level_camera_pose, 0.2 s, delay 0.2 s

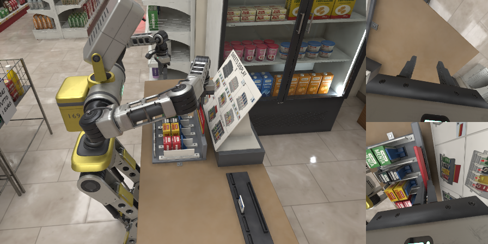R 71 674 993, -1 100 0, 100 1 9, 4. L -118 692 1339, 0 100 0, -45 0 89, 53. Base. Camera 844, -1 61 79, 100 1 0
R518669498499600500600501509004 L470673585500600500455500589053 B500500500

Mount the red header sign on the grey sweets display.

R518671498499600500600501509000
